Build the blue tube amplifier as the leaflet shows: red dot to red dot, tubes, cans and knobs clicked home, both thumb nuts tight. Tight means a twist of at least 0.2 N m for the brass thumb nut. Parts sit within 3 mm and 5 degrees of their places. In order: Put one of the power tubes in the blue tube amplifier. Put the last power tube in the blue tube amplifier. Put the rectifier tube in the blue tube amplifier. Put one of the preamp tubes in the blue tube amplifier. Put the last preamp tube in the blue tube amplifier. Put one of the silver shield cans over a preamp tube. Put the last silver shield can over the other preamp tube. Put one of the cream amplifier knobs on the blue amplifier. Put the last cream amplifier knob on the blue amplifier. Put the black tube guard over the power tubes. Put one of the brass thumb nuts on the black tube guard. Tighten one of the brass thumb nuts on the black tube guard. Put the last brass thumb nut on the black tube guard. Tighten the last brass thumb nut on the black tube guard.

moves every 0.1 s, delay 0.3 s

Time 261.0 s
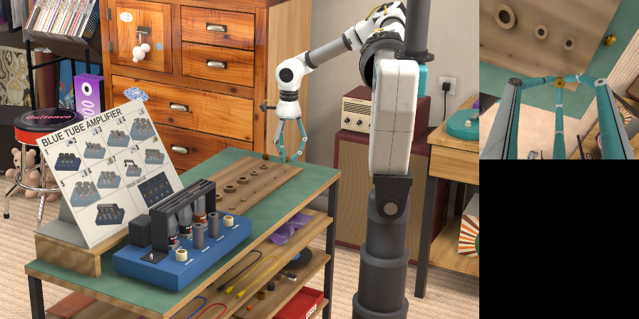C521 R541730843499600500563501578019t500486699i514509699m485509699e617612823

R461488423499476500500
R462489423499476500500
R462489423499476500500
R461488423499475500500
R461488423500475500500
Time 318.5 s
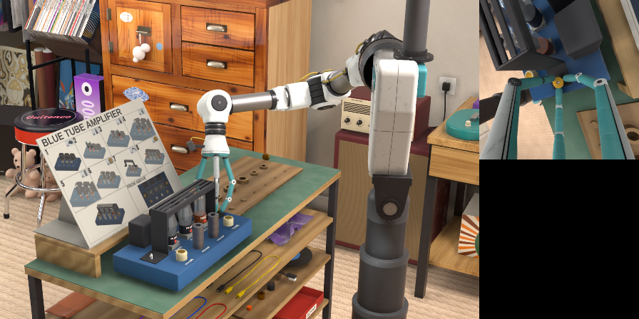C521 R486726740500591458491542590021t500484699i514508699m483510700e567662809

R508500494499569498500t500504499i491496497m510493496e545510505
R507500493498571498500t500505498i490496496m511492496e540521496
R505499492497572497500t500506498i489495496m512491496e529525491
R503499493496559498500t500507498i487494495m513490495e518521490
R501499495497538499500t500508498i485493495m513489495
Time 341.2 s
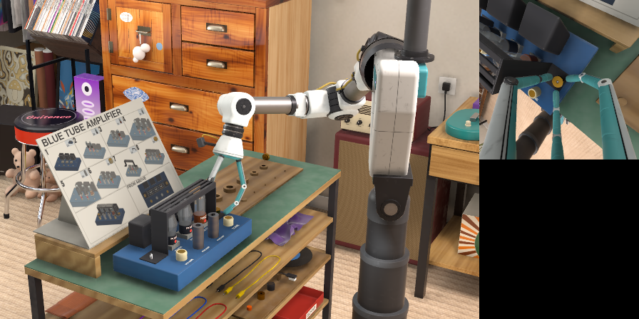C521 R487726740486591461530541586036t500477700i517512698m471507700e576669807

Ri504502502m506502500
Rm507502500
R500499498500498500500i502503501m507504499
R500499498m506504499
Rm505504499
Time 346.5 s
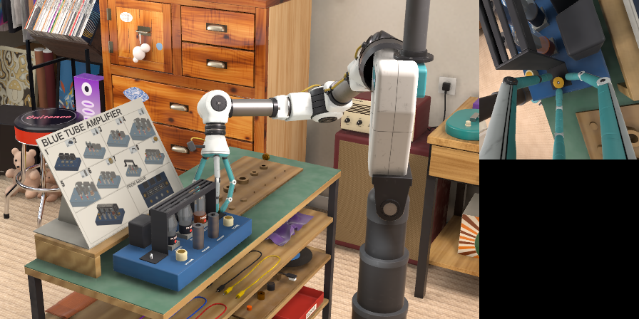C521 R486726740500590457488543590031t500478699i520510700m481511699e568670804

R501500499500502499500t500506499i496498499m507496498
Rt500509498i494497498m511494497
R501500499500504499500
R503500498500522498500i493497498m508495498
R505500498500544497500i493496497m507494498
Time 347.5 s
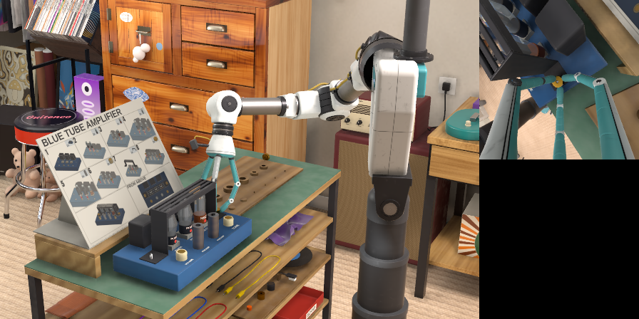C521 R487727741485591461532542585017t500486698i514504699m488511698e579669808

R500500495497535499500t500510497i486495495m504487497
Rt500510497i484496494m503484497
Rt500511497i482496494m503482497
R499500498t500511496i481496493m504480496
Rt500512496i480496493m505479496
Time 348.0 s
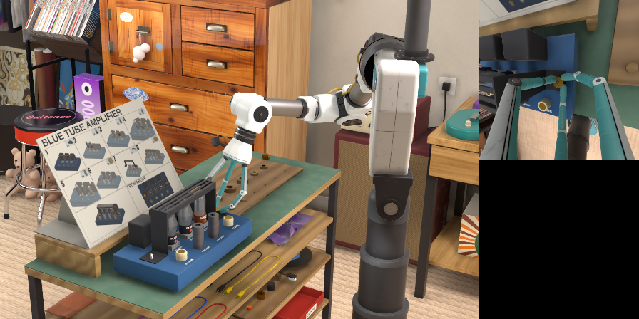C521 R487727740464591478582542539015t500487698i514503698m496514697e586673806

R499500498500501500500t500511496i483496493m506482495
R499499497t500505499i493498498m502493499
R498499496500500500500t500499500i501500500m499500500
R498499496500499500500i501501500m498500500
R499499497t500497500i501501499m497500500
R499499498501498500500t500496501i501501500m496499501
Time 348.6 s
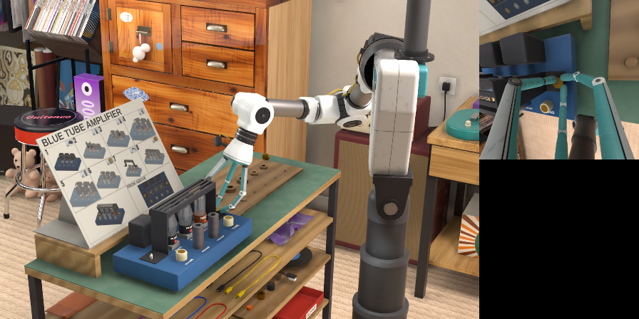C521 R487726740463591480584542534014t500488697i513502698m496514696e586674805

Rt500493501i503502500m493500501
R500499498501498501500t500491502i505505501m488500503
R500499498500497501500t500492502i504506501m483497504
R500499499501480501500t500496501i502505501m482496504
R498500501502459502500i501503500m484498504
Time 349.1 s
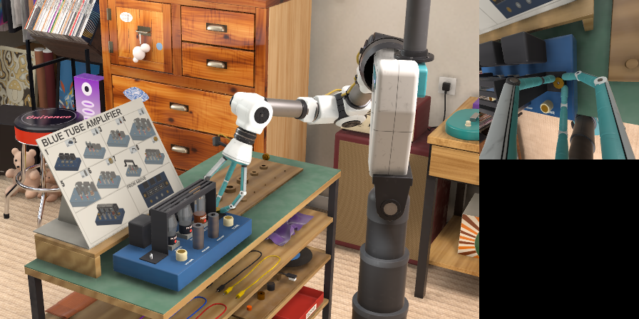C521 R487726740463591480583542536025t500481698i518506699m493517696e585674805

R495500503503441503500i500502500m488498502
R494500504501432502500m491499502e473490503
R493500503501428503500e463498494
R492500501500426505500i504499502m498502501
R494499499500441505500m500502501
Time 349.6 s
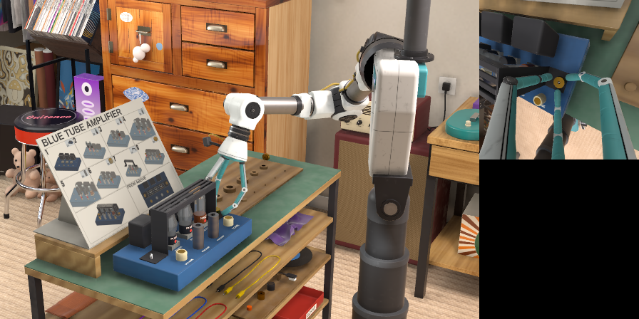C521 R487726740476591466552541574036t500477699i517513698m473508700e581669808

R498499499500463504500i503501502
Rm507503499
Ri503502501m508503499
R501499499500498500500i503502501
hold
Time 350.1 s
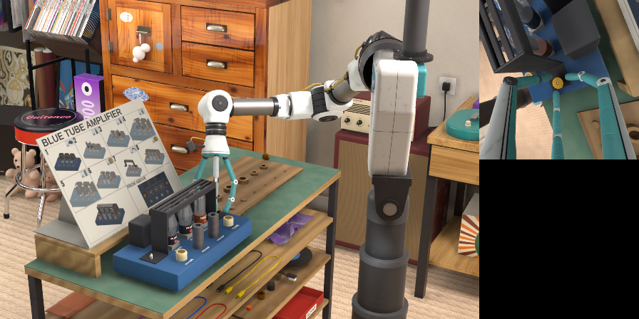C521 R486726740500591458490542590037t500477699i520511700m473510701e568669805

hold
R501501499i500501500m502499499
R502501499500501500500t500506500i495498500m505497499
R502502499500502500500t500510500m505497500
R502501499500502499500t500504500m504498500
R502500499500502499500i495499500m500501500
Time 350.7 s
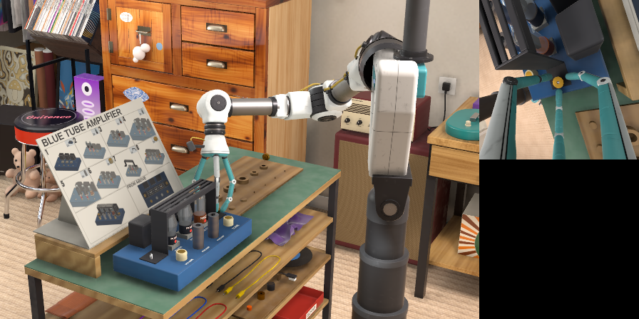C521 R486726740501591458488542590033t500477699i520511700m480511699e568669805

Rt500505498i494498498m506496498
R501500499500502499500t500510497i492497497m508495497
R502500499500506499500t500509498
R503500498500524498500i494497498m508495498
R505500498500546497500m507494498
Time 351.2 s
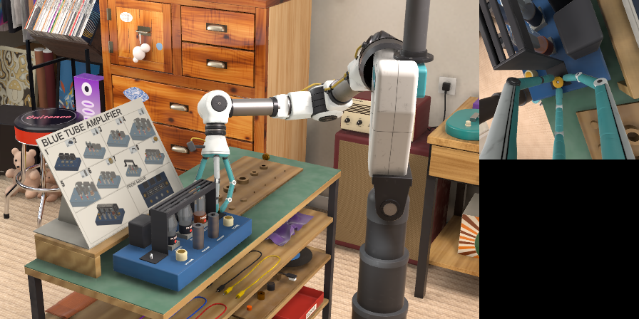C521 R487727740500590457490543590022t500482699i514507699m484510699e568669805

R507501497499562497500i492497498m507494498e545498513
R508501495499570498500t500507498i491497497m508493497e546504507
R507501493498573497500t500507498i490497497m508492497e540513499
R505501492496572497500t500508498i488497496m508490497e529520490
R503501493496555498500t500508498i486496496m507489497
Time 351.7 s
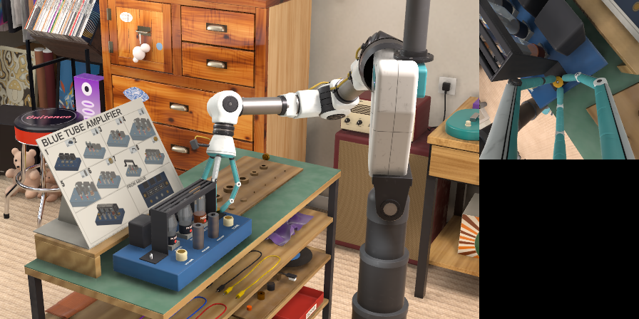C521 R487727740487591460526542587018t500486698i514505699m487511698e576668807

R501500496497534499500t500510497i485496495m505487497
Rt500510497i482496494m503485497
Rt500511496i481496493m504483496
Rt500512496i480496493m505482496
Rt500514495i479495492m506480495
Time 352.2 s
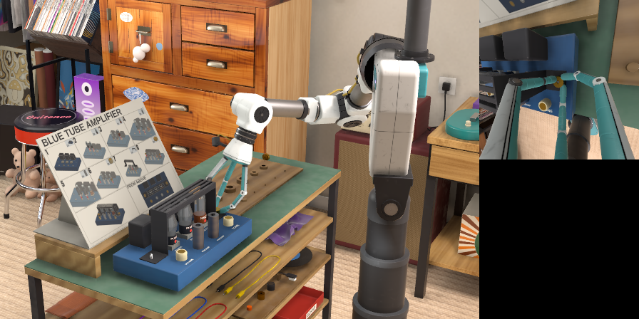C521 R487727740463590479583543536015t500487698i515502699m495514697e587675805

Rt500512496i482496494m508488496
Rt500504499i493498498m502494499
Rt500499500i501500500m499500500
Rt500498500i501501500m498500500
Rt500497500i501501500m498500500
Rt500497500i501502499m497500500
Rt500493501i505504500m493501501
Rt500488502i506507501m486501503
R500500498t500487502i505507501m482502504
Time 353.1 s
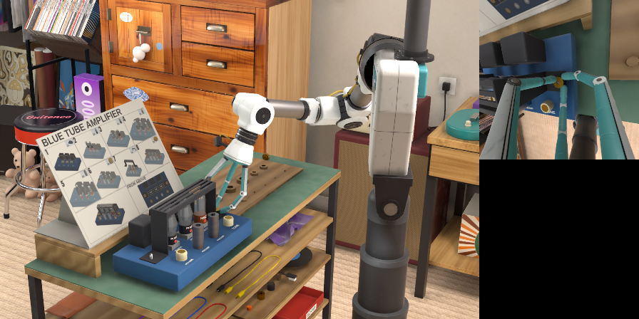C521 R487727740462590479584543534018t500486697i516503699m495515696e587675805

Rt500494501i502506500m481502504
Ri501503500m482500504
Rt500502500m484500503
Rm487501503
Ri500501500
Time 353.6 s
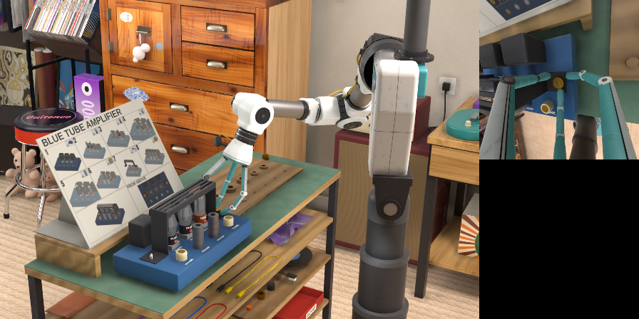C521 R487726740462590480584543533039t500473699i522512699m479513698e586675805

Rm492503502
R501500498m493504502
R502499498m498504501
R503496499m507501500
R504493500i501501501m508500499
R504490501m508499499
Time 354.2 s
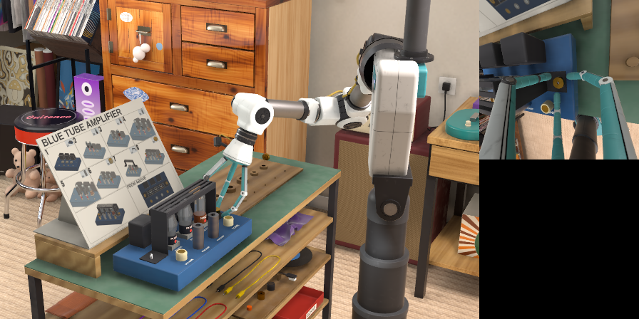C521 R487727740462590480584543533044t500474699i522512699m468513701e586675805

R505488501
R504489501
R503493500i499500500
hold
R501498499
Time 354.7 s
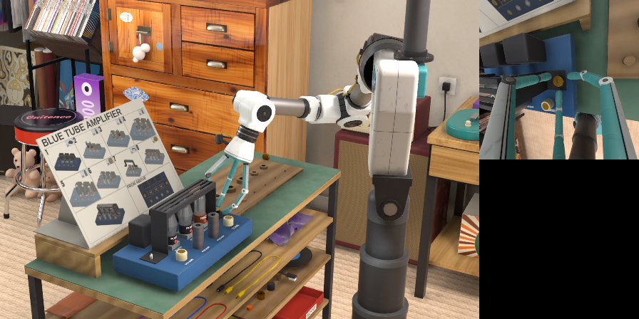C521 R488724741462590480584543533040t500474699i523513700m477513700e587673806

hold
hold
R504488501
R508478505500500499500
R512475521500502497500
R515480539500504495500
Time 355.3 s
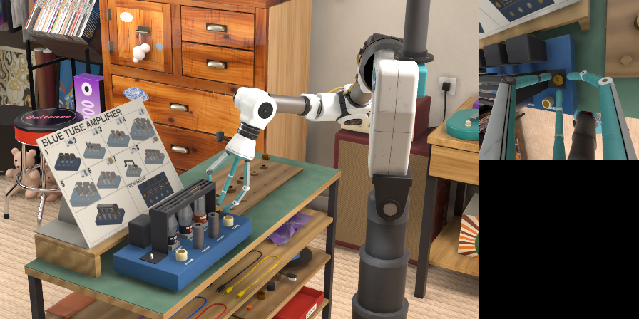C521 R489722741462590480584543533039t500474699i522513700m477513700e587672807

R518490558501506493500
R520497569501507492500e536450527
R521502575501507492500e538446525
R521503578501508492500e537444522
R521504579502508493500e532444518
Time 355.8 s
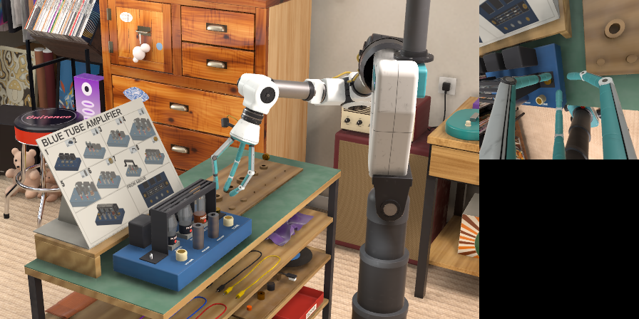C521 R495716757467593482588537529039t500474699i522513700m477513700e595659815

R521504578502508493500e528454512
R521504578502507493500e525472505
R521505578502507493500
R522505579502507493500
R523506579503508492500
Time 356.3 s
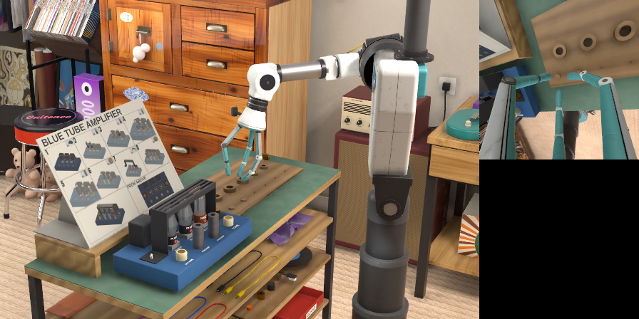C521 R504719789475596486594527520039t500474699i522513700m477513700e607640822

R523505579503508492500
R522505579503508492500
R522505578503508493500
R522505578503508493500
R523505578504508493500
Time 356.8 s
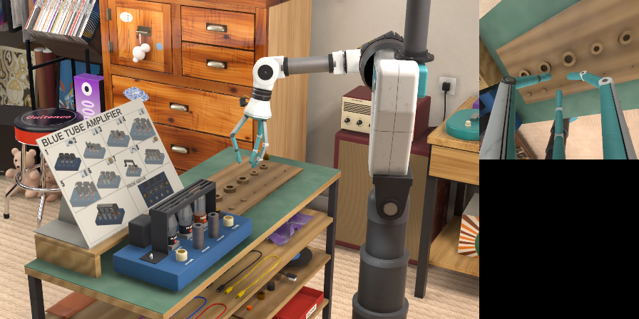C521 R512722822484598490598517510039t500474699i522513700m477513700e612639821

R522505578504508493500
R521504571504507494500
R519503565504507495500
R518502561504506495500e476504502
R519502562504506495500e473518499
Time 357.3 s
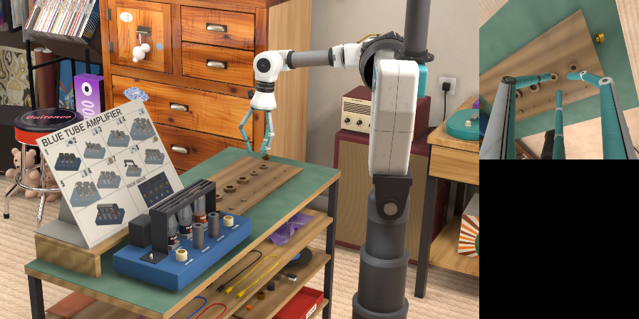C521 R521725853493600495600507500039t500474699i522513700m477513700e608634823

R518504558503506495500
R514510542502505496500
R509515523502503497500
R504512509
R502506502
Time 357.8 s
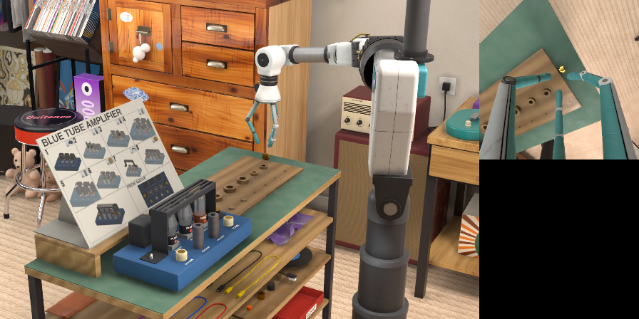C521 R527726876498600498600502492039t500474699i522513700m477513700e600636823

R502501499
hold
hold
hold
hold
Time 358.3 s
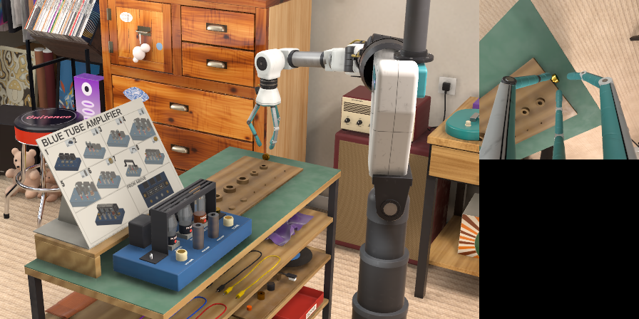C521 R528731881500600500600500491039t500474699i522513700m477513700e596641822

hold
R502497497
R503497497
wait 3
R502498498499511500500
R502499497498522501500
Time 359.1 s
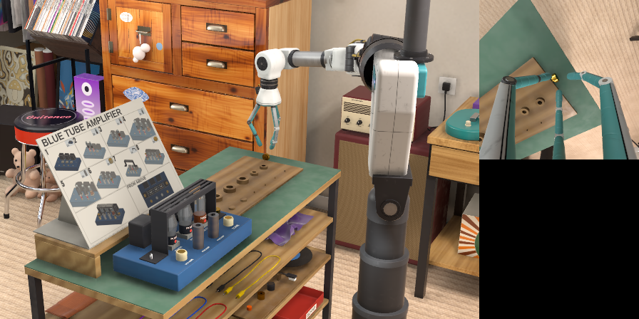C521 R528730881500600500600500491039t500474699i522513700m477513700e596640822

R501500496497537502500
R501500495496547502500
R501500495495555501500
R501500495494559501500
R501501495494561500500e493512497
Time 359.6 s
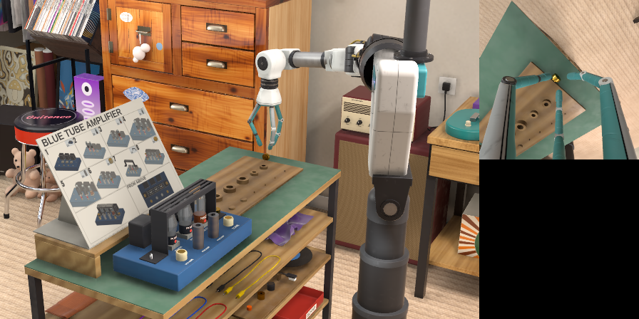C521 R528731880498600497591500459039t500474699i522513700m477513700e596641822

R501501495493562499500e492513496
R501502495492562498500
R501501495491562498500
R501501495491562497500
R501501494490562496500
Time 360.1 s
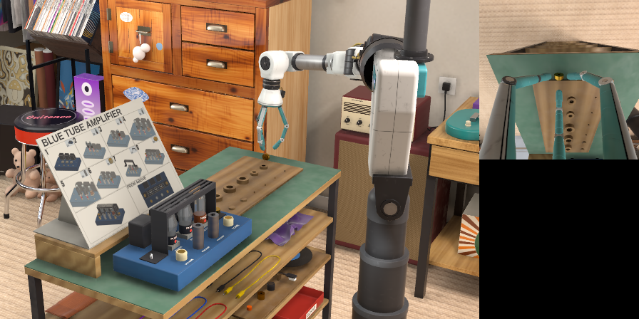C521 R528732879494599491532494406039t500474699i522513700m477513700e595644821

R501501494490562495500
R501501495489561494500
R501501495488561494500
R501502495488561493500
R501502494487561492500
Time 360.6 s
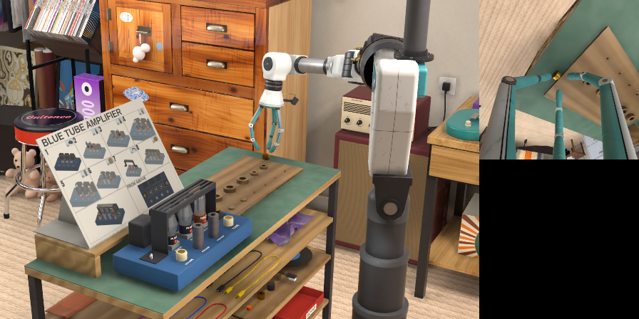C521 R527733877489598485450481415039t500474699i522513700m477513700e594646821

R501503494487560491500e487510496
R501505494487555492500
R502508495488548492500
R502512496492533494500
R503515497495519497500
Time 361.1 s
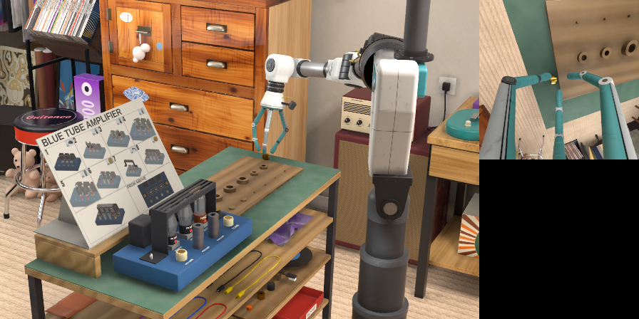C521 R526735876484596479403480483039t500474699i522513700m477513700e592649820

R503512497
R503507497
R502501497501501500500
hold
hold
